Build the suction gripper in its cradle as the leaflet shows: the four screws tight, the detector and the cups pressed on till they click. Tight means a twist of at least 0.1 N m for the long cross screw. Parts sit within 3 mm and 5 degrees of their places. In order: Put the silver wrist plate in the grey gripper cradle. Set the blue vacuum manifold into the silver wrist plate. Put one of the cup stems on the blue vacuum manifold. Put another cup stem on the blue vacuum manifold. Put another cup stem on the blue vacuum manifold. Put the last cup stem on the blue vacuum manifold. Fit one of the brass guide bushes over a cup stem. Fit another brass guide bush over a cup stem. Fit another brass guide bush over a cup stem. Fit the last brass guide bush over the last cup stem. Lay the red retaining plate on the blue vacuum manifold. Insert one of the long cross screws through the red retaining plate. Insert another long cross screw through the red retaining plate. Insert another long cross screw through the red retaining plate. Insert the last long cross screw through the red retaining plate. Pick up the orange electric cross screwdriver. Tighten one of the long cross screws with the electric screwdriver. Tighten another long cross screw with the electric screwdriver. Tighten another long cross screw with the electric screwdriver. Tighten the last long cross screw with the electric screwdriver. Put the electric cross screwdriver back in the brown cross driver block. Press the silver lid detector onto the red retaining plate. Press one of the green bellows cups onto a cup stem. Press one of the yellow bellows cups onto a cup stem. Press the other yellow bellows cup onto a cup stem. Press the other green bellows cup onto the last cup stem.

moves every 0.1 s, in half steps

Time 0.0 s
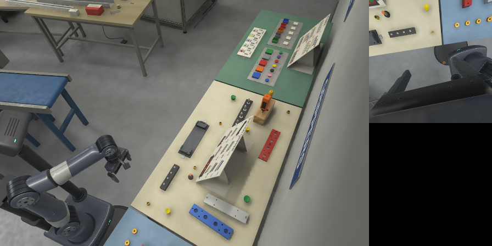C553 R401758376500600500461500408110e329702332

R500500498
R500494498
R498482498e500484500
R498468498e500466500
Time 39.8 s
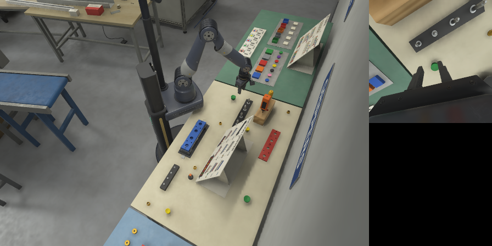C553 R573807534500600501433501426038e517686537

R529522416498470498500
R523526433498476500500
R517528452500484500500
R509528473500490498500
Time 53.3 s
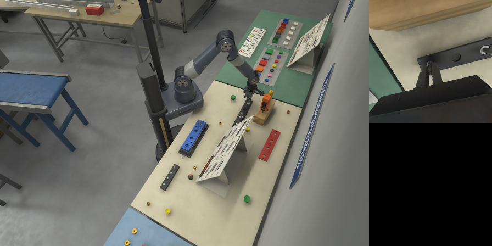C553 R587830533501600500449501414011e538702536

R485456492
R468448482
R446444466
R429446456
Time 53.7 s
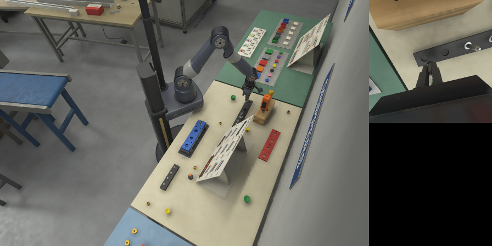C553 R580819529501600500449501414011e529694534

R420452449
R415458447
R413464445
R413468445
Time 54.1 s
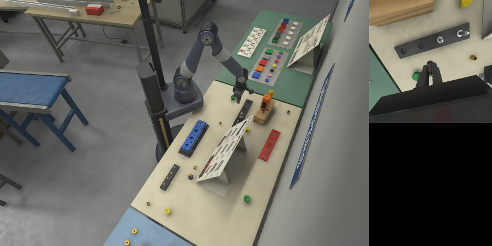C553 R565811519501600501449501414011e513685530

R411470446
R411472446
R409476444
R409480442
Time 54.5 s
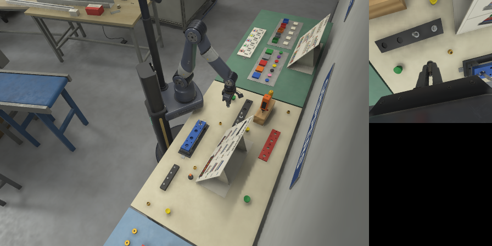C553 R543804506501600501449501414011e497679529

R411482444
R409484444
R409488442
R409490442
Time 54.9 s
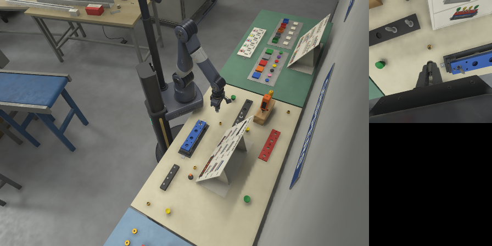C553 R524801494502600501449501414011e485677530

R409494442
R409500442
R411508442
R413516443
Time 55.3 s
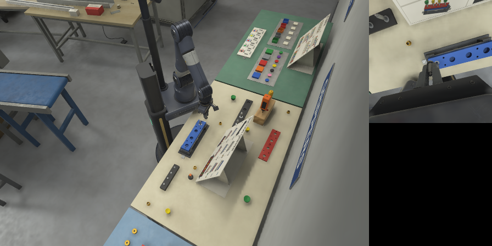C553 R507801483502600500449501414011e480677528

R419530447
R433540455
R454548469
R474548483
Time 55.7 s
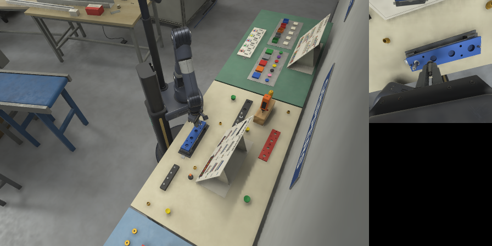C553 R491808473501600500449501414011e480679516

R489540493
R498528498
R500518500
hold
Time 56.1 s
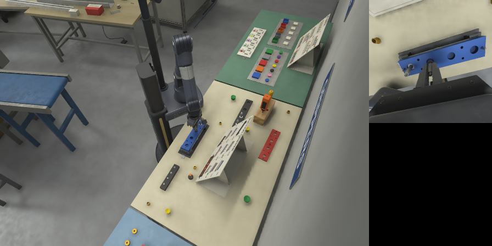C553 R489816471500600500449500414011e481682508

R502502500
hold
hold
R500500502
hold
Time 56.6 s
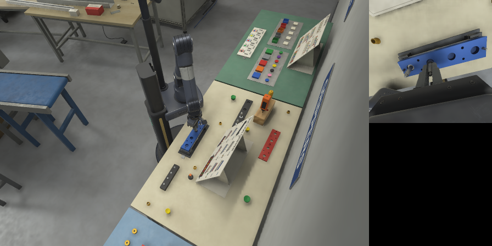C553 R489816471500600500449500414011e481682507

R500502502
R502504502
R502506502
R502508500
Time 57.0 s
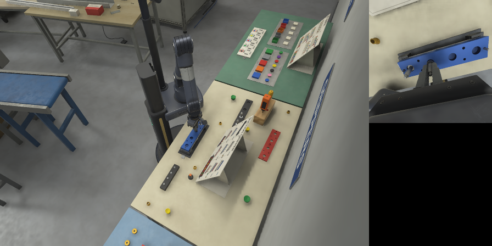C553 R489817471500600500449500414011e482682506

R500508500
R500508500
R500510502
R500510502
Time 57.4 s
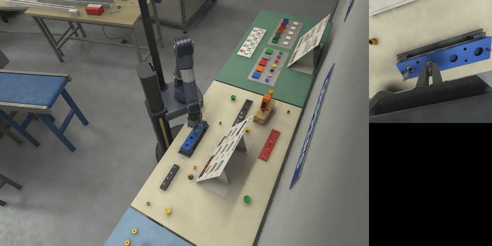C553 R489819471501600500449500414011e482683504

R500508502
R500508502
hold
hold
R500500502
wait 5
